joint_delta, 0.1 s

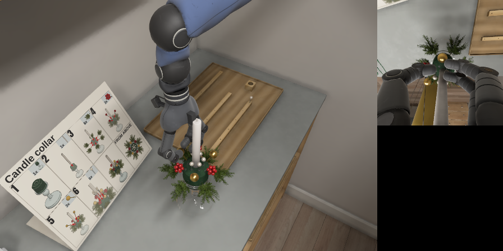R joints 100 37 -122 103 -63 11 -108, 709 -208 223, -14 7 -99, -12 -99 -5, 15, tips 0 -19 159, 15 18 160, -15 18 160. Torso joints 919. Base. Camera 400 226 898, 38 -57 -73, -83 -56 0

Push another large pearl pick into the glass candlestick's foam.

R517505495502497513498501t500500500i500500500m500500501 T499 B500500500
